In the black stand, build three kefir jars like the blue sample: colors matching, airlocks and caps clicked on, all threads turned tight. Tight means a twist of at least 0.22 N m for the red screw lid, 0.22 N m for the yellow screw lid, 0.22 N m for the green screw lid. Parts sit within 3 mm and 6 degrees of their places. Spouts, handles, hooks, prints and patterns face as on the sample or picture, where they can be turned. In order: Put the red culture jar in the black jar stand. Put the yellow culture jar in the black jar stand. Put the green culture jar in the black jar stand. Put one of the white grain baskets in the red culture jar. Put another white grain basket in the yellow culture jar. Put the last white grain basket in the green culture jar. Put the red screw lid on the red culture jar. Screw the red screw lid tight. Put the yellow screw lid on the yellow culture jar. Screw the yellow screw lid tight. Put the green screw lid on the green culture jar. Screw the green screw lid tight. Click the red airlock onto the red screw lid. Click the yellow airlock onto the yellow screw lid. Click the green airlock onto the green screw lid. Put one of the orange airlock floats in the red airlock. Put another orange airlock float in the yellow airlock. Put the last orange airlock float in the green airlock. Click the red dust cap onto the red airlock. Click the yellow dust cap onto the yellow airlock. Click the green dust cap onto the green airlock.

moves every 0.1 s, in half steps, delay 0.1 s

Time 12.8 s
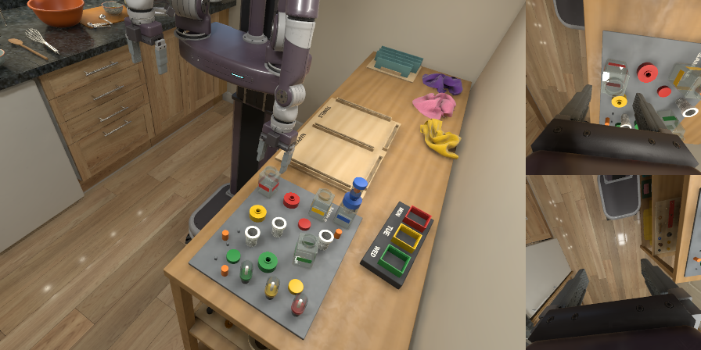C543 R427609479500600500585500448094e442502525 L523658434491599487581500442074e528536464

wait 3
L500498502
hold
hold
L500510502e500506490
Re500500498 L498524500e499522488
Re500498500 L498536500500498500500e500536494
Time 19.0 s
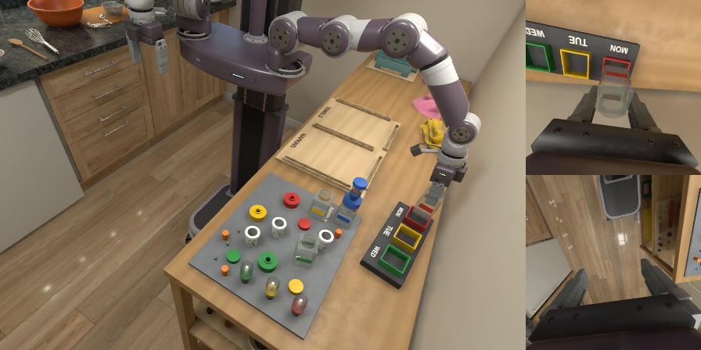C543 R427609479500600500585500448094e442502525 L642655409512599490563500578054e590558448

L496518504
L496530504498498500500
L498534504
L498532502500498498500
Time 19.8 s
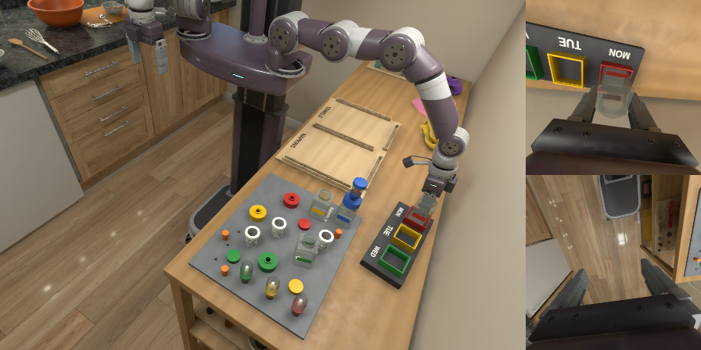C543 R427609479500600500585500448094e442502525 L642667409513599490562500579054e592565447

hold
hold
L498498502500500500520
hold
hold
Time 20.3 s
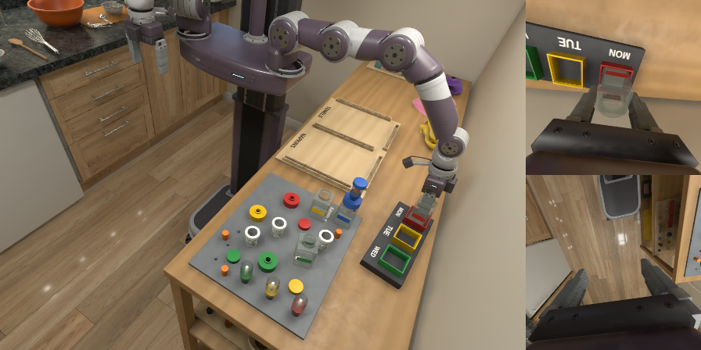C543 R427609479500600500585500448094e442502525 L642667409513599490562500579071e592565447

hold
L498488502
L498470502
L494440502
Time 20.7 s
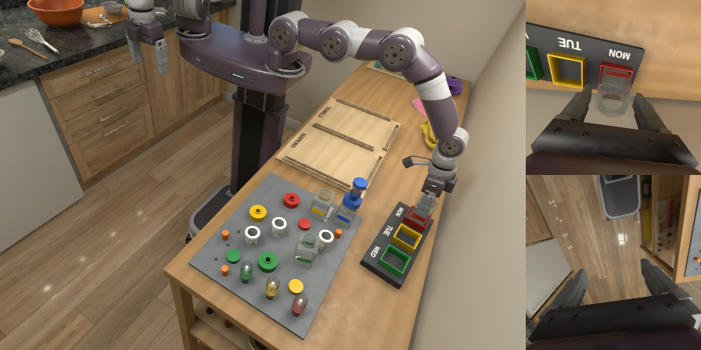C543 R427609479500600500585500448094e442502525 L642666409513599490562500579074e591565447

L484408503
L458392504500498502500
L422394506
L394410507500496502500
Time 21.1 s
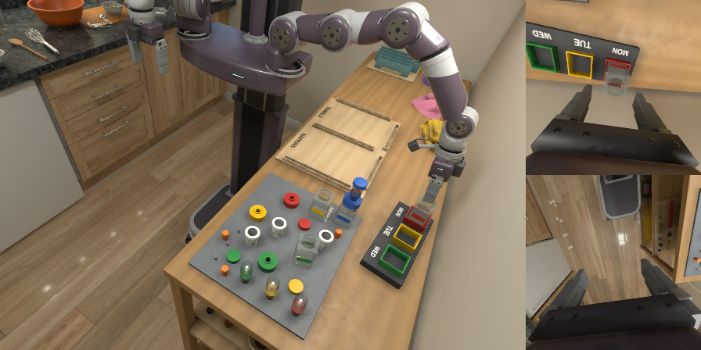C543 R427609479500600500585500448094e442502525 L638649409513599490561500579074e587549448

L374430508502494500500
L364452507502496502500
L358470507500496502500
L356486509500494502500
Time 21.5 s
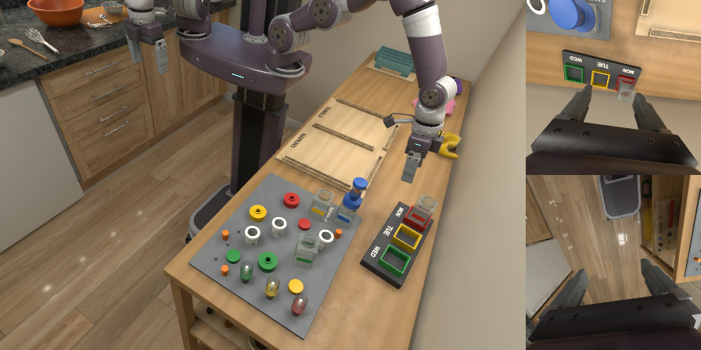C543 R427609479500600500585500448094e442502525 L612633410514599490559500581074e571527451

L356504511502494504500
L362530509502494504500
L372556508500496502500
L396578507500496500500
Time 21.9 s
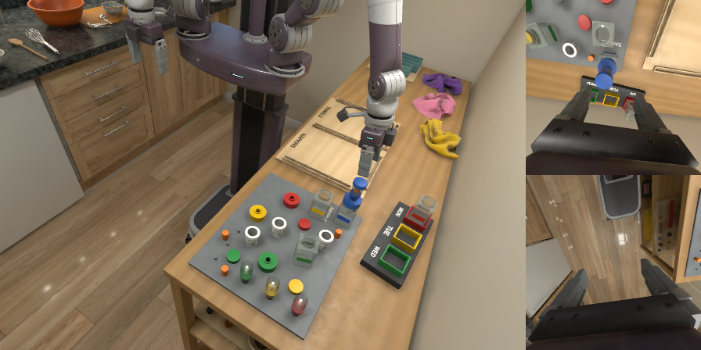C543 R427609479500600500585500448094e442502525 L582634412514599491555500583074e555519449

L426594506500496500500
L452590504498496502500
L474566507
L490538506
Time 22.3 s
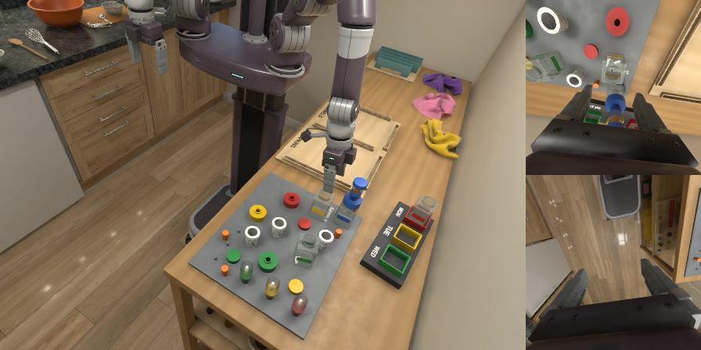C543 R427609478500600500585500448094e442502525 L565653412514599492552500585074e549530438

L496518504
hold
L500500502
L500500502
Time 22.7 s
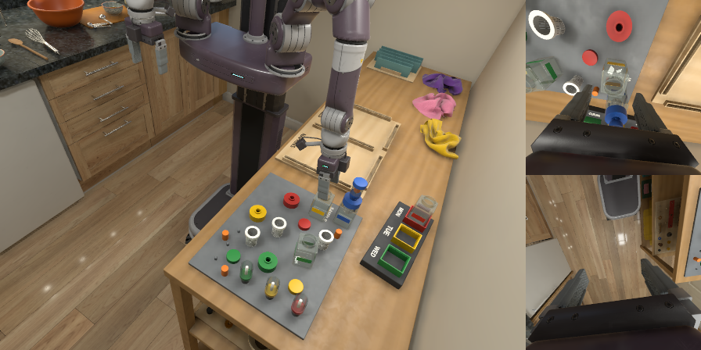C543 R427609479500600500585500448094e442502525 L564658413514599491552500585074e549535437

hold
hold
L496518504500498500500
L496538502500496500500
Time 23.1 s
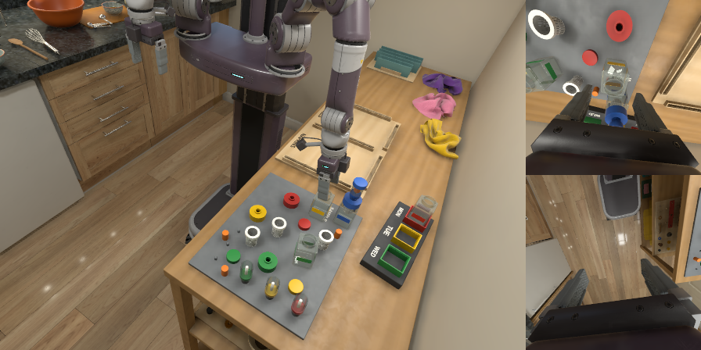C543 R427609478500600500585500448094e442502525 L564659412513599491552501585074e549536437

L498548502500496500500
L498548502500496500500
L498534502
L498514502
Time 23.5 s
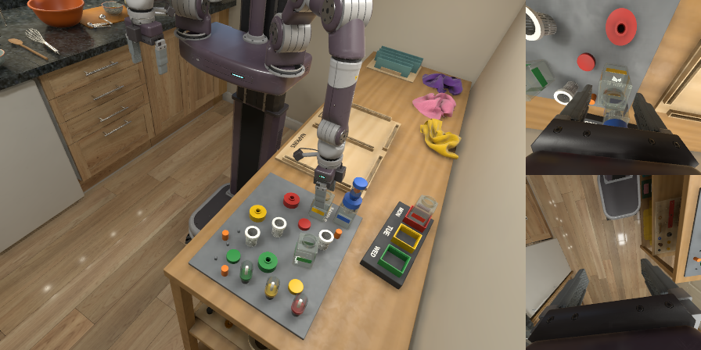C543 R427609478500600500585500448094e442502525 L564669413514599492550500587074e549546436

L498502502
L500498502
hold
hold
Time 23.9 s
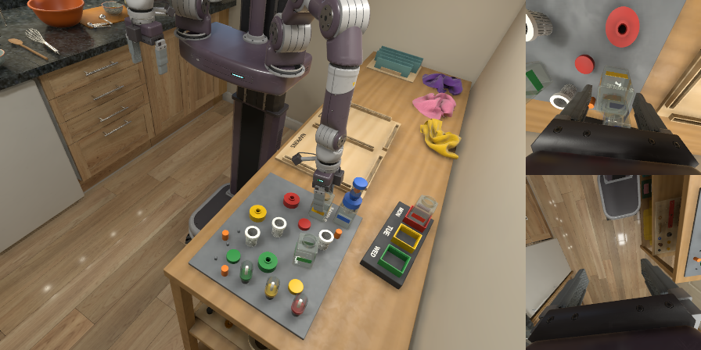C543 R427609478500600500585500448094e442502525 L564671412514599492549500587074e549548436

L498498502500500500474
hold
hold
hold
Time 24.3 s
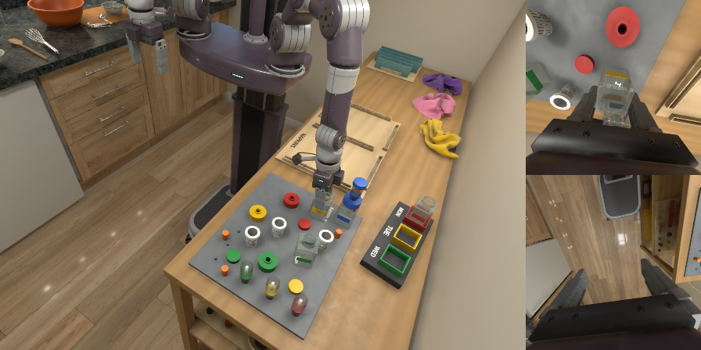C543 R427609478500600500585500448094e442502525 L564671412514599492549500587054e549548436

L500494502
L500480502
L500460502
L498434504
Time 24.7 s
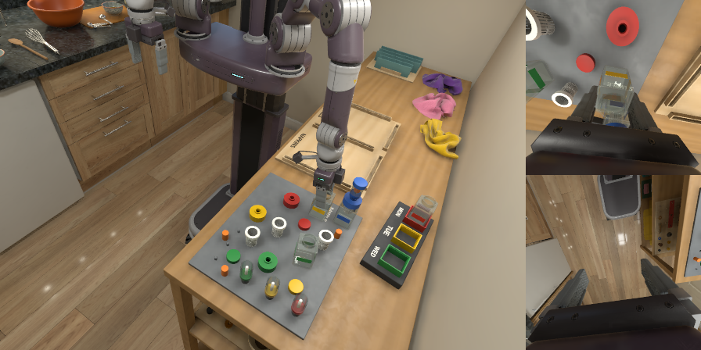C543 R427609478500600500585500448094e442502525 L564668412514599492549500587054e549546436

L498406502
L500384502
L500374506
L500370506
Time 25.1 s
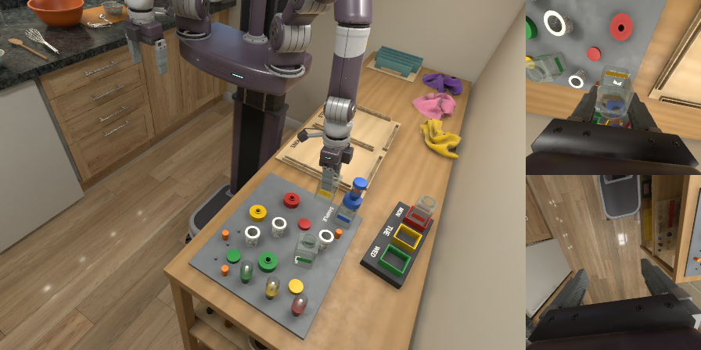C543 R427609478500600500585500448094e442502525 L564647412514599492549500587054e548528439

L502368502
L516372497500502502500
L534380490
L561408479500504500500
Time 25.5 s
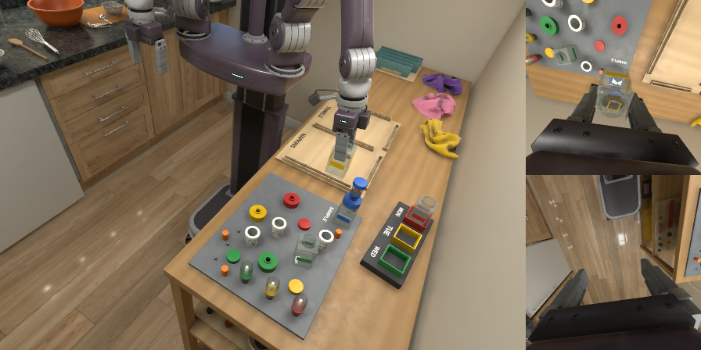C543 R427609479500600500585500448094e442502525 L567619412514599491550501587054e543510456

L585444470502506500500
L602490461500506500500
L612528459500506498500
L608554461500506498500
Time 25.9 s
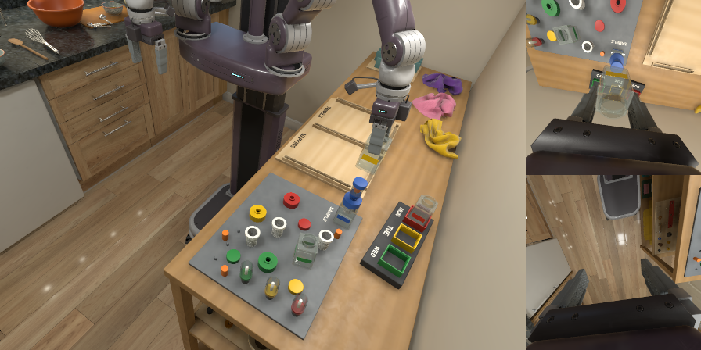C543 R427609479500600500585500448094e442502525 L586611405512599492554501584054e549511458

L602570463498508498500
L595582467498508498500
L587586470498506496500
L583592472498506496500
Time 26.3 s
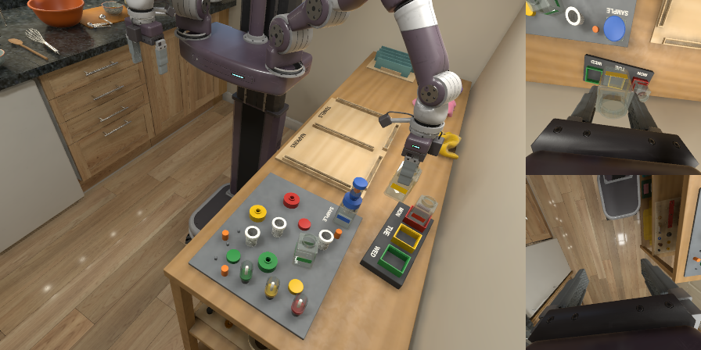C543 R427609478500600500585500448094e442502525 L608628396511599492558500581054e565526446

L577596474498506498500
L565594479498506498500
L551582484
L530560491498502498500
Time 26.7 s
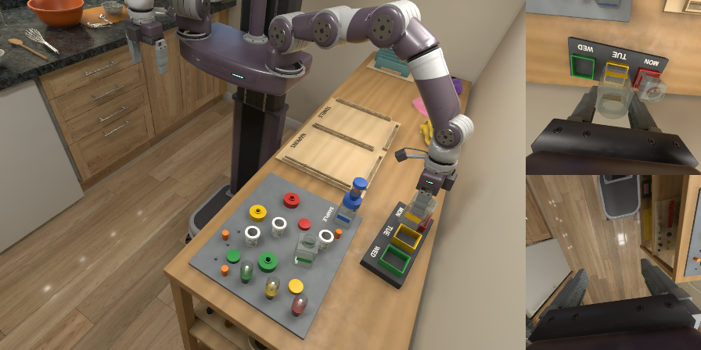C543 R427609478500600500585500448094e442502525 L623649390511599491562500579054e577549438

L514538497498502498500
L504518502
L500506504
L500500502
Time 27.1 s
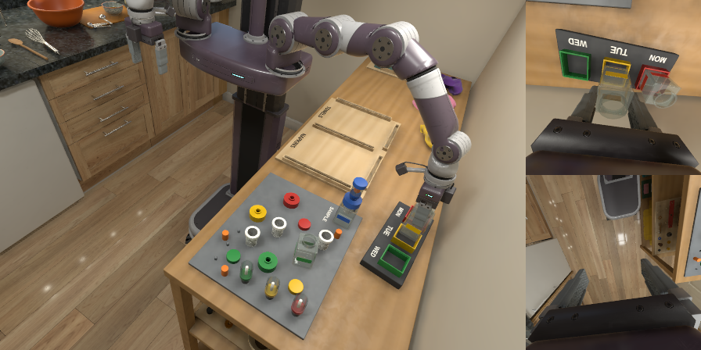C543 R427609479500600500585500448094e442502525 L626657389512599490562500578054e581559437

hold
hold
hold
hold
L498506502
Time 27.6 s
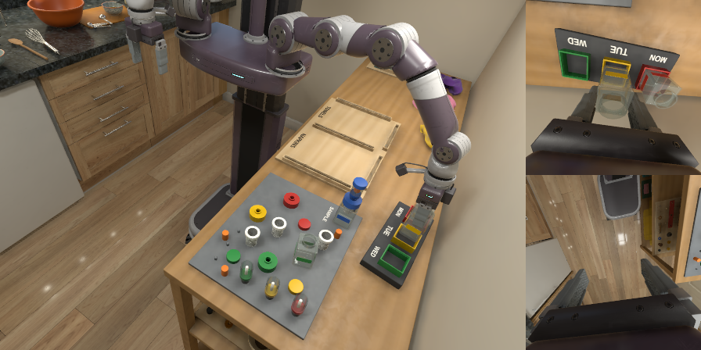C543 R427609478500600500585500448094e442502525 L627657389512599490562500578054e581560437

L498516502
L500526502
L500530504500498500500
L498528504
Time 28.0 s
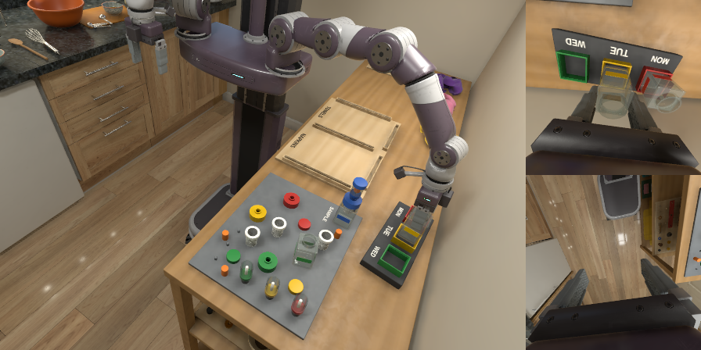C543 R427609479500600500585500448094e442502525 L626661389512599490562500578054e581563436

L496524504
L498514502
L498506502
hold
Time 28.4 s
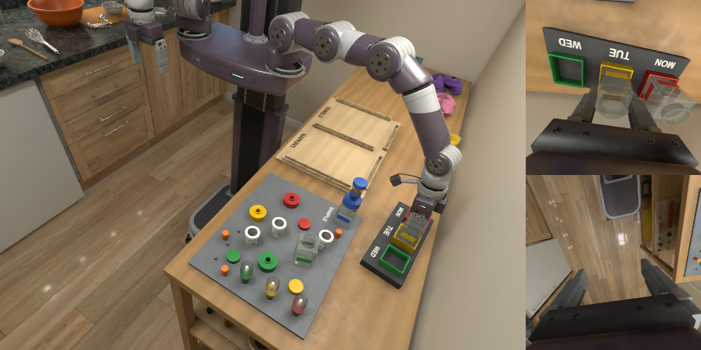C543 R427609478500600500585500448094e442502525 L627667389512599490562500579054e582568435

hold
L498496504
hold
L498496504500498500520
hold
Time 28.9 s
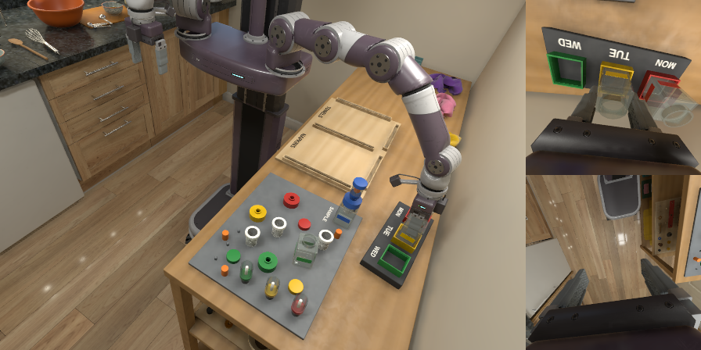C543 R427609478500600500585500448094e442502525 L627667389512599490562500579054e582568435

hold
hold
L500496502
L500484502
L498464502
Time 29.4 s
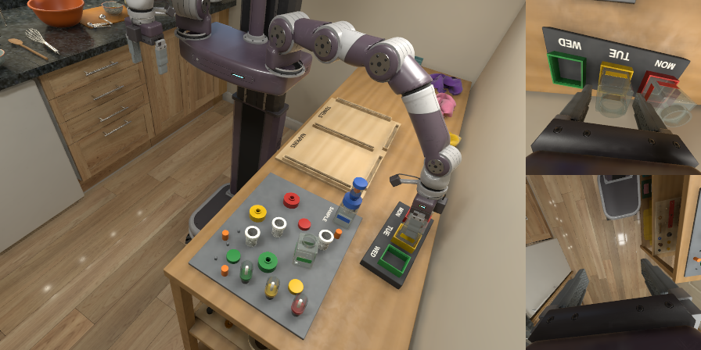C543 R427609479500600500585500448094e442502525 L627667389512599490561500579074e582568435

L492436500
L482416499
L454416492500496500500
L419430484500490500500
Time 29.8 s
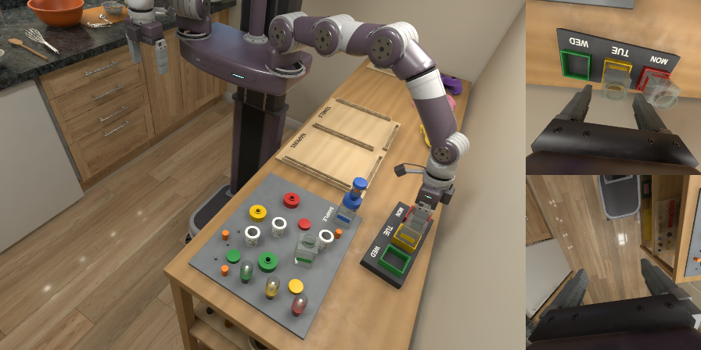C543 R427609478500600500585500448094e442502525 L625655389512599490561500579074e580557436

L393454477500486500500
L377476474502482502500
L371494472502480502500
L370506470500480502500
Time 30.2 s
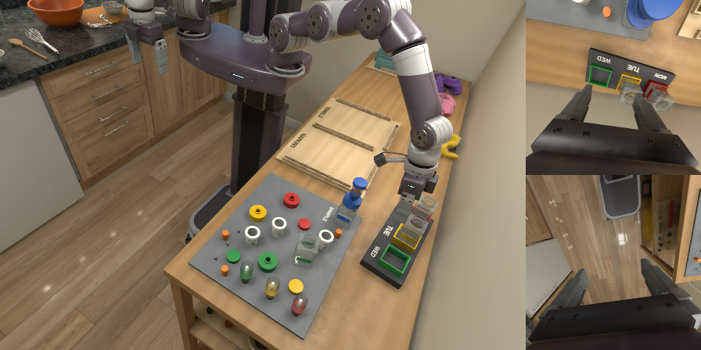C543 R427609479500600500585500448094e442502525 L604644384514599491553500585074e567543434

L371516472500478502500
L373520474500478502500
L373526474500480502500
L375530474500480502500
